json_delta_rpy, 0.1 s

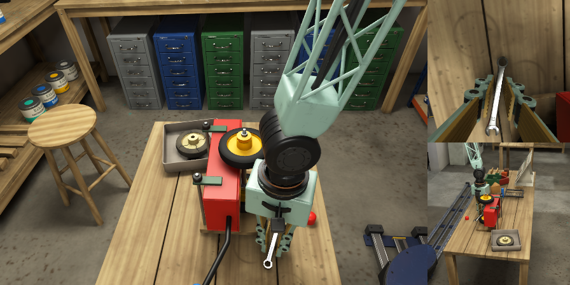R 699 72 785, 0 0 -100, 96 -27 0, 21. Base. Camera 764 428 1453, 11 -72 -69, -99 -9 -7

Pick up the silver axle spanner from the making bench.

{"arm": {"grip": 0.00}}
